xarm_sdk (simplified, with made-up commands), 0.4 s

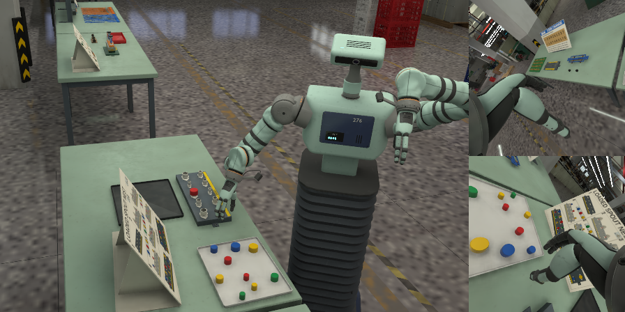R 407 -381 126, -1 0 -100, 93 -38 -1, 50, tips 13 8 105, 17 71 106, 3 71 105. L 521 119 485, 0 0 -100, -100 0 0, 81, tips 13 10 103, 18 -89 104, 3 -90 105. Base. Camera 1807 -103 1056, -88 -16 -44, -20 98 4
right.set_servo_cartesian([407.0, -380.5, 125.8, -179.5, 0.1, 67.9])
right.set_gripper_position(525)
right.move_thumb(12.6, 8.3, 104.8)
right.move_index(17.5, 70.6, 105.6)
right.move_middle(3.4, 70.6, 105.2)
left.set_servo_cartesian([520.9, 119.4, 485.1, -179.9, 0.2, -90.0])
left.set_gripper_position(850)
left.move_thumb(12.7, 10.3, 103.3)
left.move_index(17.8, -89.0, 104.3)
left.move_middle(3.5, -89.5, 105.2)
base.move(0.0, 0.0, 0.0)

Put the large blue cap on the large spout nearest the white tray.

right.set_servo_cartesian([415.0, -371.3, 115.7, -179.4, 0.2, 67.9])
right.set_gripper_position(605)
right.move_thumb(12.6, 3.3, 104.8)
right.move_index(17.5, 75.6, 105.6)
right.move_middle(3.4, 75.6, 105.2)
left.set_servo_cartesian([522.7, 121.0, 484.1, -180.0, 0.2, -90.0])
